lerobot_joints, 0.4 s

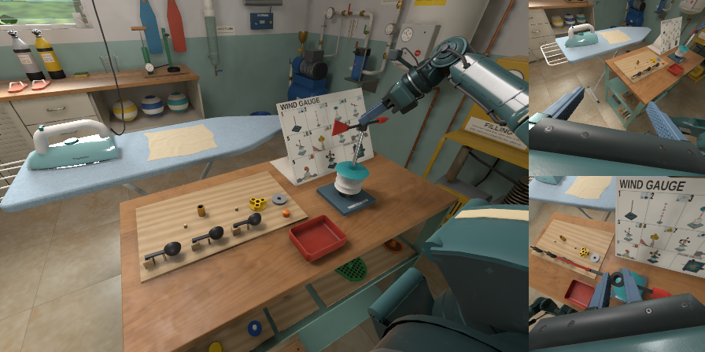R joints 95 92 -78 69 -67 78 -45, 439 -620 293, 59 26 -76, 39 -92 -1, 22. L joints -3 70 51 111 -64 90 -30, 370 389 391, 57 -62 -53, -77 -63 -9, 110. Torso joints 389. Base. Head -35 36. Camera 101 -50 533, 67 -46 -58, -57 -82 0
{"right_j1.pos": 95.2, "right_j2.pos": 91.7, "right_j3.pos": -77.5, "right_j4.pos": 68.8, "right_j5.pos": -67.5, "right_j6.pos": 78.3, "right_j7.pos": -45.4, "right_grip.pos": 20, "left_j1.pos": -2.5, "left_j2.pos": 69.8, "left_j3.pos": 50.6, "left_j4.pos": 111.0, "left_j5.pos": -64.0, "left_j6.pos": 90.0, "left_j7.pos": -29.8, "left_grip.pos": 100, "t1.pos": 388.9, "forward.pos": 0.0, "left.pos": 0.0, "turn_left.pos": 0.0, "pan.pos": -34.9, "tilt.pos": 35.7}

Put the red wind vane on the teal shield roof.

{"right_j1.pos": 92.2, "right_j2.pos": 91.6, "right_j3.pos": -79.6, "right_j4.pos": 67.0, "right_j5.pos": -65.0, "right_j6.pos": 74.4, "right_j7.pos": -48.9, "right_grip.pos": 0, "left_j1.pos": -2.5, "left_j2.pos": 69.8, "left_j3.pos": 50.6, "left_j4.pos": 110.9, "left_j5.pos": -63.9, "left_j6.pos": 90.0, "left_j7.pos": -29.8, "left_grip.pos": 100, "t1.pos": 388.9, "forward.pos": 0.0, "left.pos": -0.1, "turn_left.pos": 0.0, "pan.pos": -34.9, "tilt.pos": 35.7}
